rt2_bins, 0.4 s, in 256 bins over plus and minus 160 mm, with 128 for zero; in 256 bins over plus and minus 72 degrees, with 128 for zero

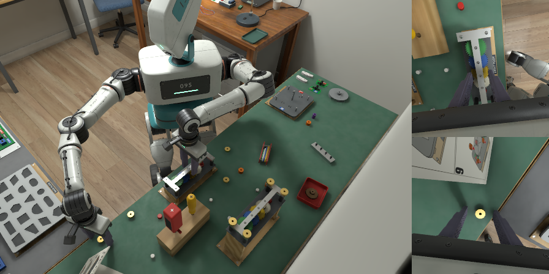R 598 -402 15, 0 0 -100, -57 -82 0, 64. L 435 -49 100, 0 0 -100, -84 -54 0, 40. Base. Camera 1070 -160 1029, -63 17 -76, 24 97 2

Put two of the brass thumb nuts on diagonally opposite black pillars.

0 128 128 128 128 128 128 127 124 134 151 128 128 135 176 128 128 128
